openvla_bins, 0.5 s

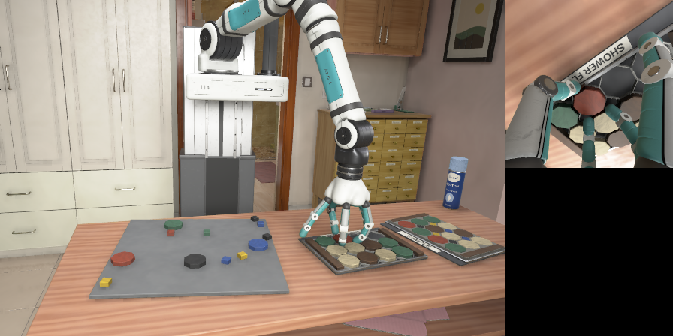R 226 166 920, -4 97 25, 35 25 -90, 51, tips 0 -33 148, 95 -31 142, 20 27 147, -20 27 147, -95 -31 142. Base. Camera 412, 4 -97 -26

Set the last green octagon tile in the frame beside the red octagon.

91 95 124 129 136 131 89 128 126 127 140 124 120 129 130 127 127 128 128 116 124 119 128 128 128
